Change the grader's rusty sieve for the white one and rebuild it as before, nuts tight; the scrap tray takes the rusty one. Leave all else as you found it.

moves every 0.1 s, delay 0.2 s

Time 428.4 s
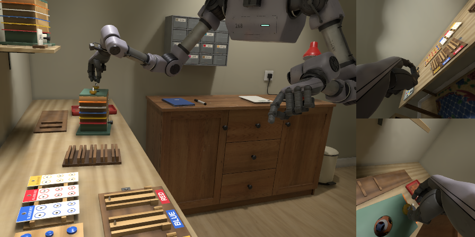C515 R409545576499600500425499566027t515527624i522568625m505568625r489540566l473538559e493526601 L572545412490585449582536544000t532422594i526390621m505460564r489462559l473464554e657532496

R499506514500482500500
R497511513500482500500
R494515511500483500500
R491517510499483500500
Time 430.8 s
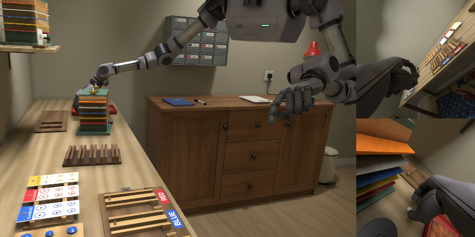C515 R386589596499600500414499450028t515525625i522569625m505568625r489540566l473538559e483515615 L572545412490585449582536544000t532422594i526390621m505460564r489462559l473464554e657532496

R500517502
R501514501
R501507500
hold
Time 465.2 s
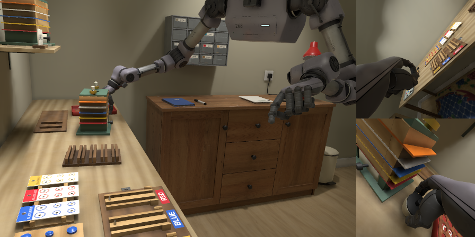C515 R409590597500600500413500451054t515511624i523579626m505581626r489540566l473537559e502518639 L572545412490585449582536544000t532422594i526390621m505460564r489462559l473464554e657532496

Rt501519498i500494499m500491498r500500497
Rt501518497i499492499l500500497
Rt501518497i499491499m500490498r500500497
Rr500500497l500500498
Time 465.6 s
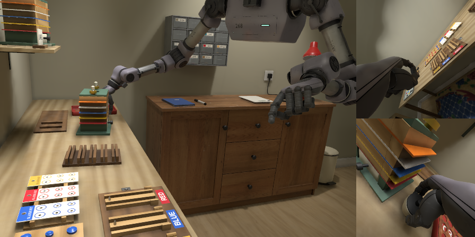C515 R409590597500600500413500451051t515514624i523579625m505580625r489540563l473538557e502518639 L572545412490585449582536544000t532422594i526390621m505460564r489462559l473464554e657532496

Rl500500498
Rr500500497l500500498
hold
R500497500r500501497l500501498
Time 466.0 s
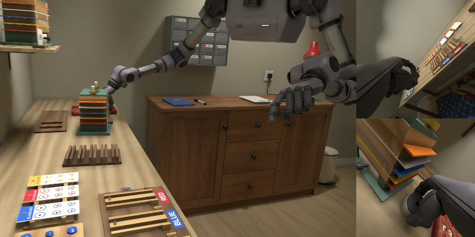C515 R409590597500600500413500451050t515514624i523579625m505580625r489540559l473538554e502518639 L572545412490585449582536544000t532422594i526390621m505460564r489462559l473464554e657532496

R498481499500499500500
R495465498501498500500
R490455496502496499500r500501499l500501498
R487451492503494498500
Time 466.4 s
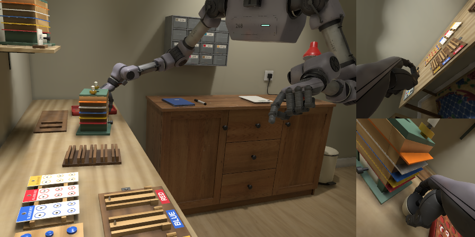C515 R408583597500600501414501449050t515514624i523579625m505580625r488541557l473538553e500514644 L572545412490585449582536544000t532422594i526390621m505460564r489462559l473464554e657532496

R488450489504493498500
R490449487504491499500r500501499l500501499
R492450485504490500500
R494451482503489502500
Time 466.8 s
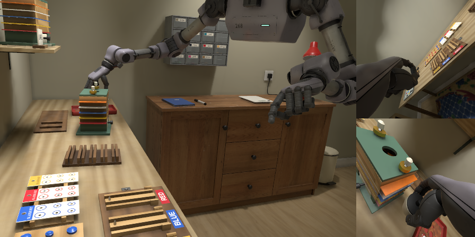C515 R403561593502600507420505441050t515514624i523579625m505580625r488542556l472539551e491503647 L572545412490585449582536544000t532422594i526390621m505460564r489462559l473464554e657532496

R497453477501488503500
R501458473499488504500
R506464465496488503500
R511475461493488501500
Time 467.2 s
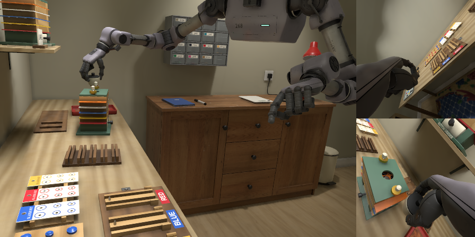C515 R402540583496600509431503428050t515514624i523579625m505580625r488543556l472540550e485495646 L572545412490585449582536544000t532422594i526390621m505460564r489462559l473464554e657532496

R517487458491488497500
R521499459492488494500
R518511463497487495500
R511520472502486498500
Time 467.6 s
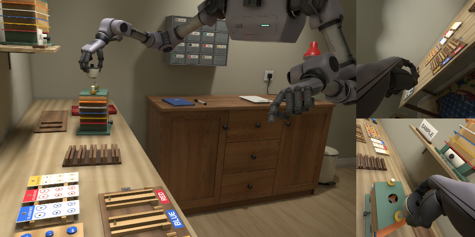C515 R409535563499600497447496415050t515514624i523579625m505580625r488543556l472540550e483502638 L572545412490585449582536544000t532422594i526390621m505460564r489462559l473464554e657532496

R506524483503490499500
R502522493502495500500
R501514499501498500500
R500505499
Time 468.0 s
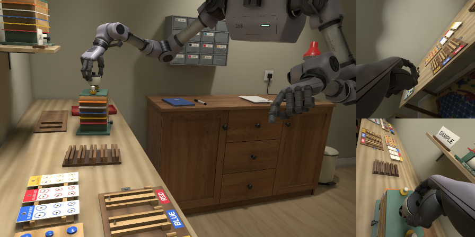C515 R411544557500600500459500409050t515514624i523579625m505580625r488543556l472540550e485512625 L572545412490585449582536544000t532422594i526390621m505460564r489462559l473464554e657532496

hold
hold
R501502502500500502500
R502503503499500503500
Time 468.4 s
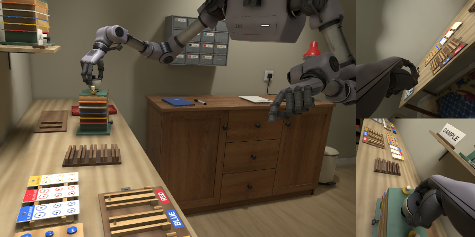C515 R411545557500600500459500409050t515514624i523579625m505580625r488543556l472540550e485513624 L572545412490585449582536544000t532422594i526390621m505460564r489462559l473464554e657532496

R502504503499500502500
R500503501
R500503500
R500504500
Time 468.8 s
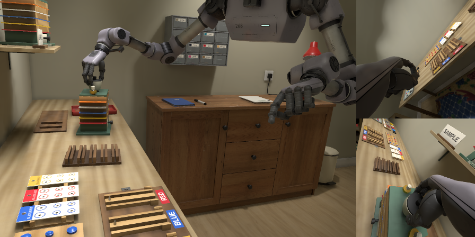C515 R412546557497600499459498409050t515514624i523579625m505580625r488543556l472540550e486513627 L572545412490585449582536544000t532422594i526390621m505460564r489462559l473464554e657532496

hold
hold
hold
R500502500
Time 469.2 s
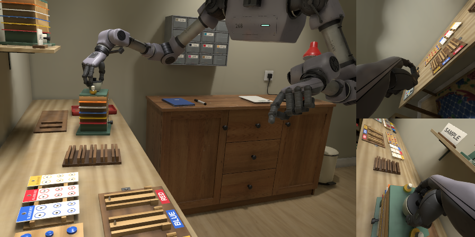C515 R412547558497600499459498409050t515514624i523579625m505580625r488543556l472540550e487514626 L572545412490585449582536544000t532422594i526390621m505460564r489462559l473464554e657532496

R500505500
hold
hold
hold
Rt500509499i500496499m500495499
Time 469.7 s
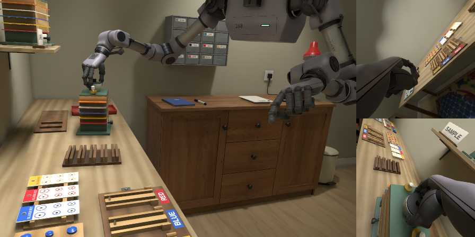C515 R412548558497600499459498409050t515514624i523579625m505580625r488543556l472540550e487514626 L572545412490585449582536544000t532422594i526390621m505460564r489462559l473464554e657532496

Rt499500500i500499500m500499500
Rt500499500i500501500m500501500
hold
Rt501500500i500501500m500501500
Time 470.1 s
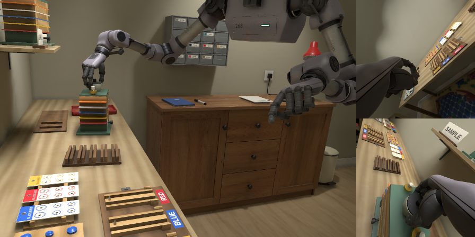C515 R412548558497600499459498409053t514512624i523580625m505580625r488543556l472540550e487514626 L572545412490585449582536544000t532422594i526390621m505460564r489462559l473464554e657532496

Rt500499500i500502500m500501500
Rt500495500i501506500m500505500r500500501
Rt500492500i501508500m500508500r500498505l500499504
Rt500490500i501510500m500510500r500499505l501497505
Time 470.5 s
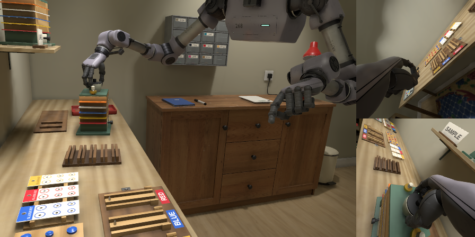C515 R412548558497600499459498409057t515511624i524582625m505583625r488543556l472540550e487514626 L572545412490585449582536544000t532422594i526390621m505460564r489462559l473464554e657532496

Rt500493500r500499505l501498506
Rr500499505l500499505
Rr500499505l500500504
R500492500
